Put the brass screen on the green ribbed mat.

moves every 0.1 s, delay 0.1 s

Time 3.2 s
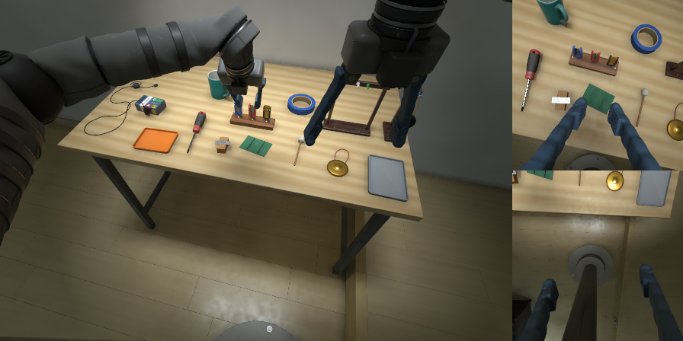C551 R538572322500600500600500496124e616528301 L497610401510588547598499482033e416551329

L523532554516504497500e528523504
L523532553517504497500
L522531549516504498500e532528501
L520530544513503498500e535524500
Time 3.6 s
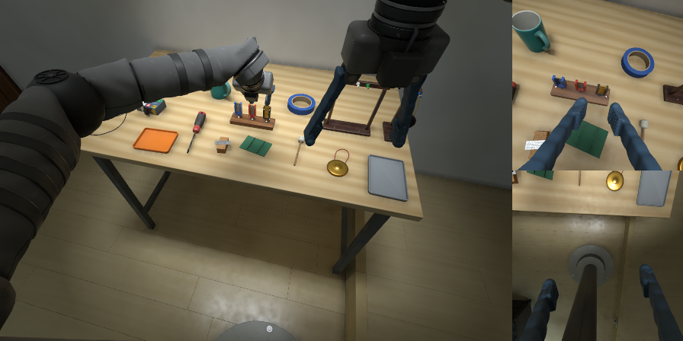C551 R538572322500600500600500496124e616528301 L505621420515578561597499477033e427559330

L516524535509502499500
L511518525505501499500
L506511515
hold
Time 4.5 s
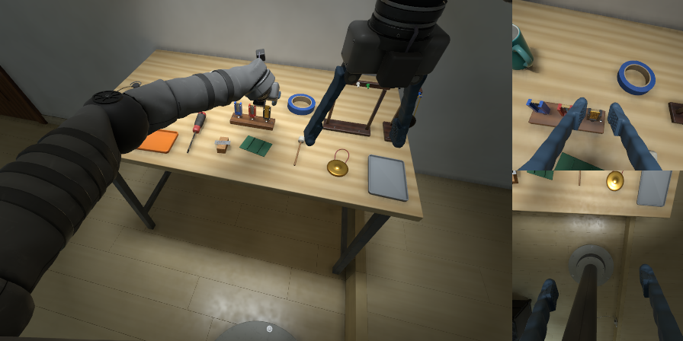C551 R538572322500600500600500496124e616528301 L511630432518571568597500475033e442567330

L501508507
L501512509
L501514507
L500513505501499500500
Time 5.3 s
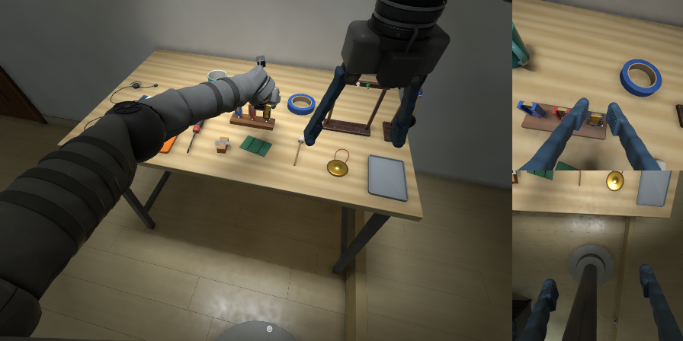C551 R538572322500600500600500496124e616528301 L512636436517571569597500476028e448571328

L500500500500500500485
hold
hold
hold
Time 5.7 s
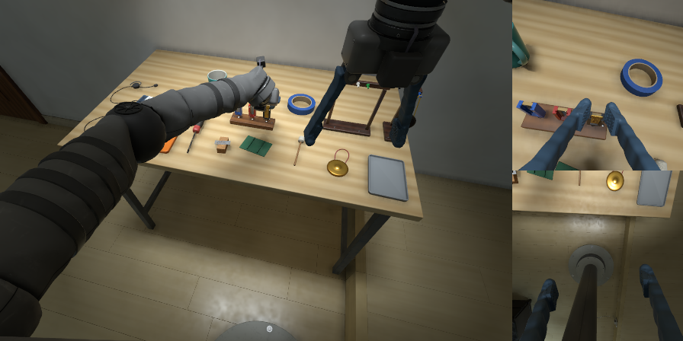C551 R538572322500600500600500496124e616528301 L512637436517571569597500476017e449572328

L500500500500500500494
hold
hold
L500493500
L500486500
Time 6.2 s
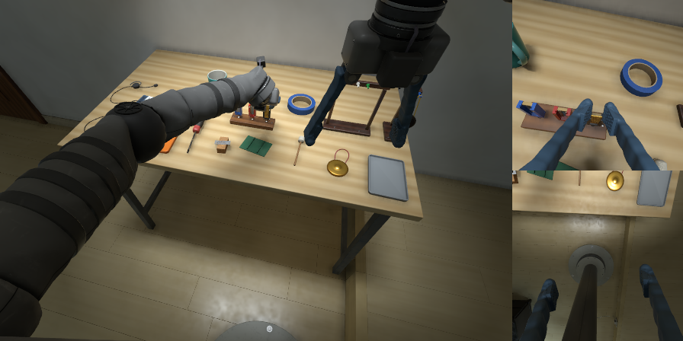C551 R538572322500600500600500496124e616528301 L512637436517571569597500476017e449572328

L500479500
L500476500
L500474500
L500474500499499500500
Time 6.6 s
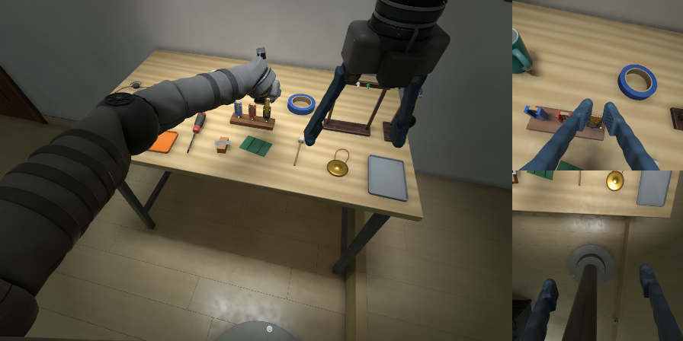C551 R538572322500600500600500496124e616528301 L512629436517571569597500476017e447568329

L499476498498498499500
L497480495496495499500
L495486491493490499500
L494493488490486498500
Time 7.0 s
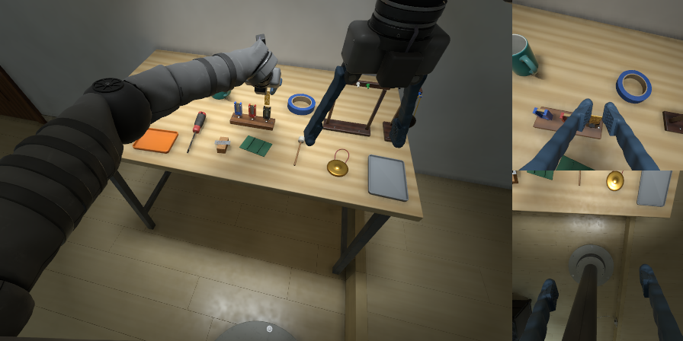C551 R538572322500600500600500496124e616528301 L511621435515572567598499479017e445562330

L494499485488483498500
L492503482487482498500
L492506479487482498500
L490508478487482498500
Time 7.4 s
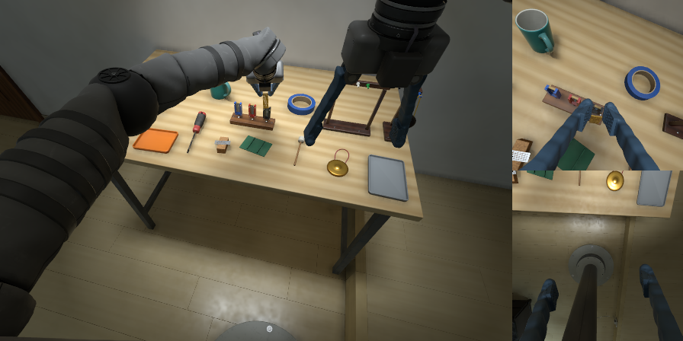C551 R538572322500600500600500496124e616528301 L508621429504581558600495500017e449558330

L490512476487482498500
L489515476487481498500
L490518475487482498500
L490521475487482498500
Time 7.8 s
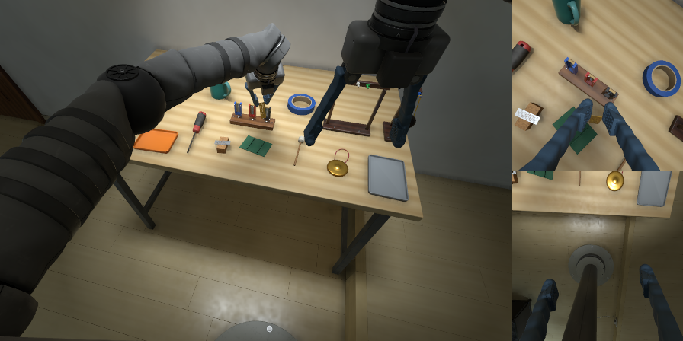C551 R538572322500600500600500496124e616528301 L505625421495589545597494524017e452557330

L490523475487482498500
L490526476487482498500
L492528478488482498500
L493528481489484498500
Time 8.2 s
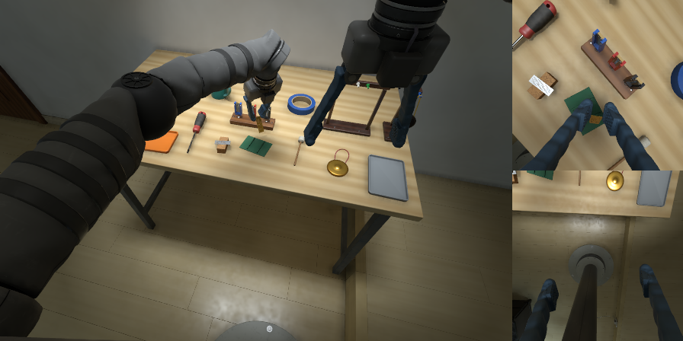C551 R538572322500600500600500496124e616528301 L501634412489595528589497545017e456559329

L495525485492489499500
L496519490
L498512494
hold
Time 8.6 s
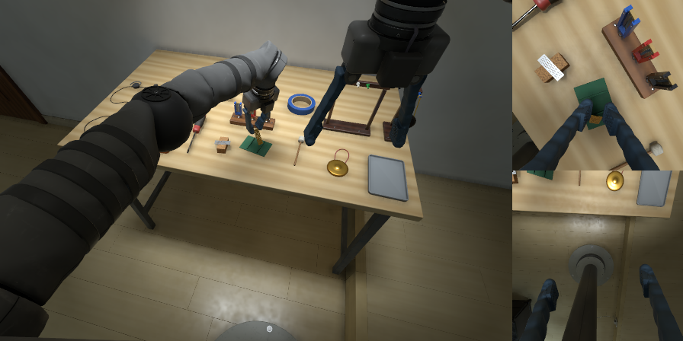C551 R538572322500600500600500496124e616528301 L499641408488598518583500556017e462564327

L499501500
hold
hold
L499505500
L498511500
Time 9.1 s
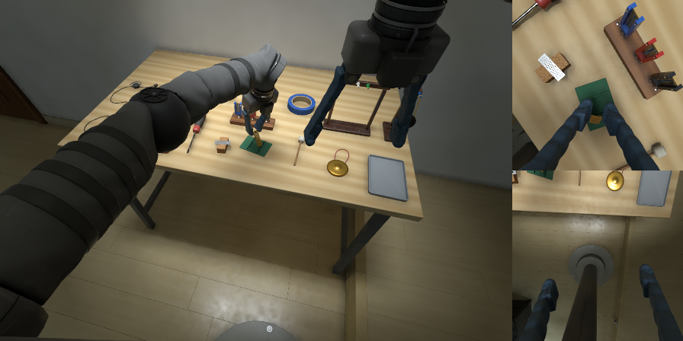C551 R538572322500600500600500496124e616528301 L499643407487598518583500556017e461565327

L498514500
L499513501501500500500
L498511503503500501500
L496509506504500503500
